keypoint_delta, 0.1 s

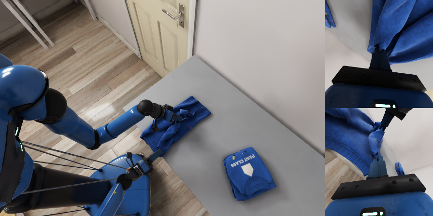R -105 957 213, 75 11 65, 33 -91 -23, 3. L 0 915 383, 66 75 7, -61 48 63, 4. Base. Camera 985, -8 90 44, 100 9 0

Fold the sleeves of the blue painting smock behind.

R500500500502496499499504501 L499510505496504482491508488 B500500500
